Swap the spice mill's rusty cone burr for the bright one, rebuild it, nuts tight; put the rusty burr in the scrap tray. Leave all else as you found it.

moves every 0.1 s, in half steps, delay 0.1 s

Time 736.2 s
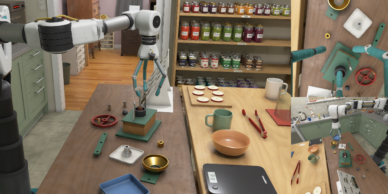C522 R501614558500600499406501534072t500458700i536521700m463521700e428547502

R467496648
R470500634e525502576
R475504612
R482510576
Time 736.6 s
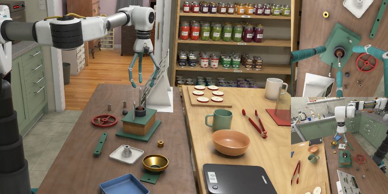C522 R496614583500600499406500534072t500458700i536521700m463521700e432547515

R487518544
R494514518
hold
hold
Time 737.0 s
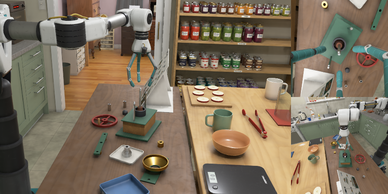C522 R495616587500600500406500534072t500458700i536521700m463521700e433549518

R497498503
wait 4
R498500502
hold
hold
hold
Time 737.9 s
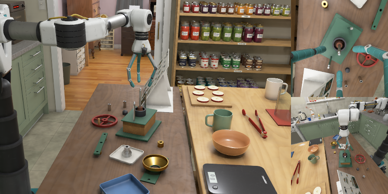C522 R495617587500600500406500534072t500458700i536521700m463521700e433549518

hold
R498512500
R498528500
R498550500
R498566500e500528500
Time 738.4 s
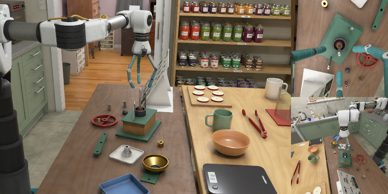C522 R495620587500600500406500534072t500458700i536521700m463521700e433551518

R497576503
R497580503
R497580503
R498580500
